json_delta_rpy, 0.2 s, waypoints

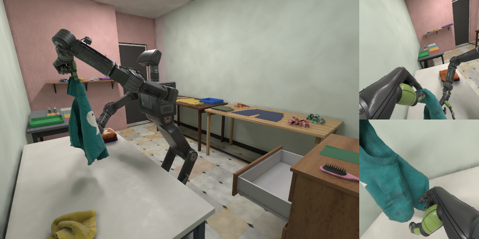R 489 46 926, -17 93 -31, 98 18 1, 36, tips 15 11 124, 15 80 125, 6 44 75, -10 41 66, -21 39 60. L 536 120 1345, -24 -34 -91, -31 91 -26, 0, tips 16 -38 125, 17 -50 125, 6 -45 63, -10 -43 56, -22 -42 51. Base. Camera 642 1142 1370, -57 -78 -27, -81 59 -2

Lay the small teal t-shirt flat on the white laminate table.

{"right": {"position": {"x": -1.8, "y": 8.7, "z": 7.8}, "rotation": {"roll": -2.2, "pitch": -0.7, "yaw": -3.0}, "grip": 0.33, "thumb": {"thumb_x": 0.0, "thumb_y": 3.6, "thumb_z": 0.0}, "index": {"index_x": 0.0, "index_y": -0.8, "index_z": 0.1}, "middle": {"middle_x": 0.3, "middle_y": -0.4, "middle_z": 0.7}, "ring": {"ring_x": -0.1, "ring_y": -0.4, "ring_z": 0.5}, "little": {"little_x": 0.4, "little_y": 0.1, "little_z": -0.1}}, "left": {"position": {"x": 0.0, "y": 0.0, "z": 0.1}, "rotation": {"roll": 0.1, "pitch": 0.0, "yaw": 0.0}, "thumb": {"thumb_x": 3.9, "thumb_y": -41.1, "thumb_z": -22.2}, "index": {"index_x": 8.0, "index_y": 37.7, "index_z": -24.9}, "middle": {"middle_x": 0.0, "middle_y": -0.1, "middle_z": 0.0}, "ring": {"ring_x": -0.1, "ring_y": 0.5, "ring_z": 0.2}, "little": {"little_x": 0.6, "little_y": 0.7, "little_z": 0.2}}, "base": {"forward": 0.0, "left": -0.1, "turn_left": 0.0}}
